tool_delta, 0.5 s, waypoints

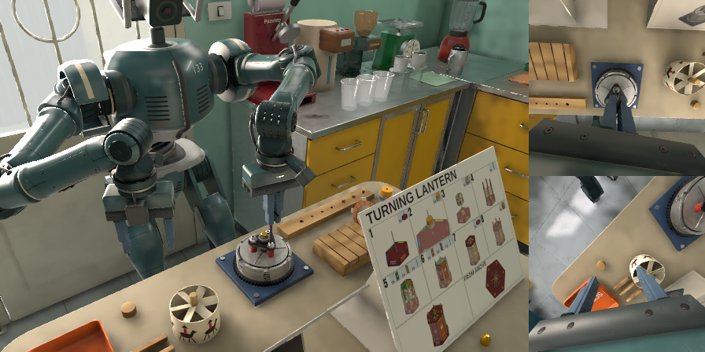R -209 480 565, 1 100 0, 99 -1 11, 68. L 21 473 641, 0 100 0, -90 0 -43, 5. Base. Camera 1456, 0 51 86, 100 -1 0

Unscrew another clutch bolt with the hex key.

R500500500 L494492500500501366495 B500500500
